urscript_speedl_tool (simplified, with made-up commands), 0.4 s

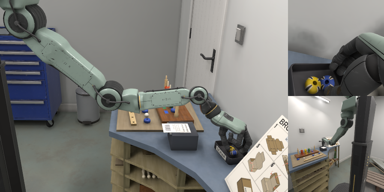R 386 606 922, 20 98 -7, 88 -21 -44, 35, tips 20 28 148, 31 82 150, 8 82 150, -13 51 68. Base. Camera 1474, 1 39 92, 100 -4 0

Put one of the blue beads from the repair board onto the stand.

speedl(in_tool([0.084, -0.103, -0.158, 0.04, 0.03, -0.42]), a=5)
rq_move(164)
set_thumb([0.000, 0.006, 0.000])
set_index([0.000, -0.003, 0.000])
set_middle([0.000, -0.002, 0.000])
set_ring([0.000, -0.003, 0.019])
set_base([0.000, 0.000, 0.000])
